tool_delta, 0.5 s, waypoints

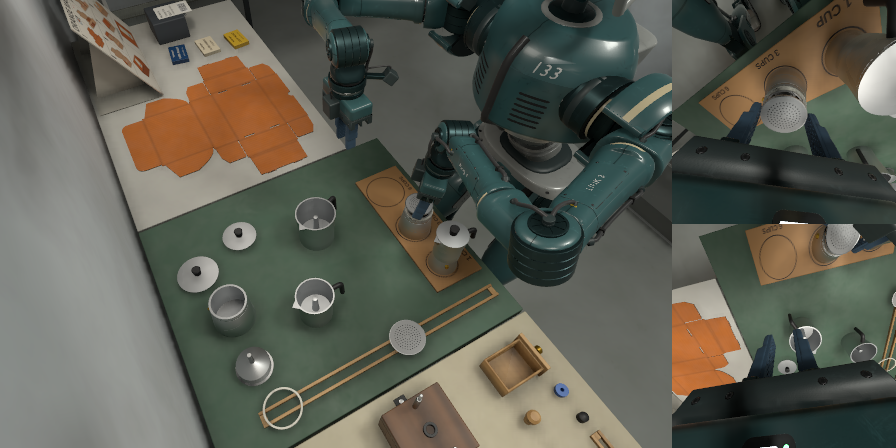R 21 650 677, 0 100 0, 49 0 -87, 26. L 190 786 614, -14 99 5, -28 1 -96, 62. Base. Camera 1674, 0 82 58, 100 0 0

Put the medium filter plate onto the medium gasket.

R500500499 L504500512500500500494 B500500500
